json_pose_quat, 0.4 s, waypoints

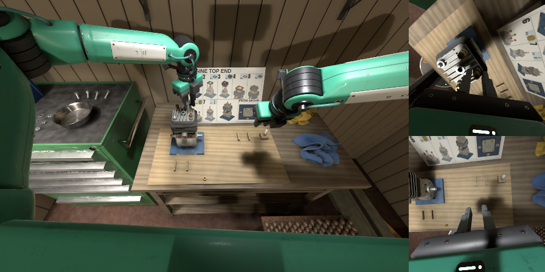R 508 -181 265, 41 7 -91, 16 -99 0, 23. L 622 83 244, 0 1 -100, 77 -64 0, 23. Base. Head 2 50. Camera 132 2 640, 63 3 -77, 4 -100 0
{"right": {"position": [0.508, -0.181, 0.265], "rotation": [0.018, -0.975, -0.076, -0.209], "gripper": 0.023}, "left": {"position": [0.622, 0.083, 0.244], "rotation": [0.003, -0.906, -0.423, -0.001], "gripper": 0.023}, "base": [0.000, 0.000, 0.000], "head": [0.041, 0.878]}

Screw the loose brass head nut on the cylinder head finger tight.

{"right": {"rotation": [0.017, -0.975, -0.076, -0.209]}, "left": {"rotation": [0.003, -0.829, -0.559, -0.003]}}
